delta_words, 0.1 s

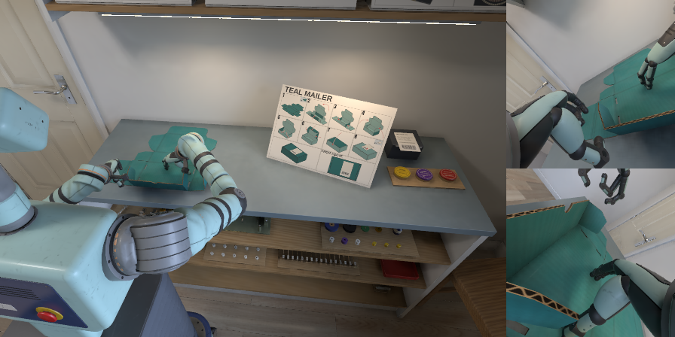R -312 808 803, 3 98 18, -95 -3 30, 81, tips 13 -11 103, 17 86 105, 3 89 106. L -479 745 711, 10 95 28, 32 24 -92, 30, tips 13 -10 91, 13 -69 92, 5 -37 62. Base. Camera 820, -1 71 71, 100 1 0

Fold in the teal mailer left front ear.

R right 1 down 11 tipnear 1 tipright 1 close 10t503504501i500490502m502505500 L right 4 down 20 away 6 tipaway 1 ccw 7 tipright 2 close 1t500500500i500500500m500500500 B500500500
